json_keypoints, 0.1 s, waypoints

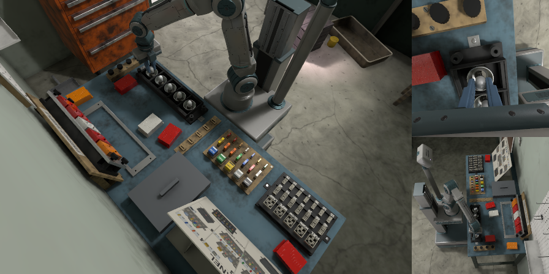R 313 -330 59, 0 1 -100, -100 9 1, 19. Base. Camera 713 377 873, -36 -30 -88, -71 70 5
{"arm": {"points": [314.0, -330.7, 179.0, 332.7, -331.8, 58.9, 294.2, -328.4, 59.1]}, "base": [0.0, 0.0, 0.000]}

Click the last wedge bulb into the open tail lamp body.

{"arm": {"points": [314.1, -329.7, 176.9, 327.6, -331.5, 56.8, 299.1, -329.0, 56.9]}}
